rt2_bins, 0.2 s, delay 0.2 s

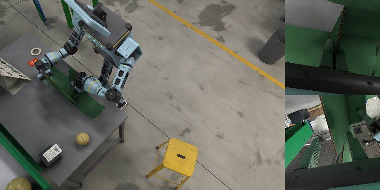R 545 -156 106, 20 98 -10, -97 21 10, 50. L 480 69 105, 49 -1 -87, -1 -100 1, 3. Base. Camera 772 908 1647, -40 -25 -88, -67 74 9

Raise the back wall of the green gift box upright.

0 122 132 129 128 128 128 215 128 128 128 128 128 128 246 128 128 128
